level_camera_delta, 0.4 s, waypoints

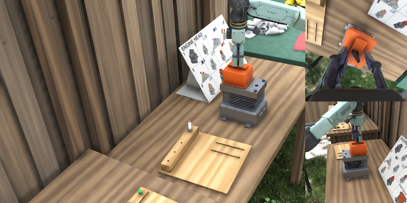R 269 815 1466, 0 100 0, 19 0 98, 44. Base. Camera 1088, -6 56 83, 99 11 0

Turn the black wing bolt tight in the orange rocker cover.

R500500500500500500459
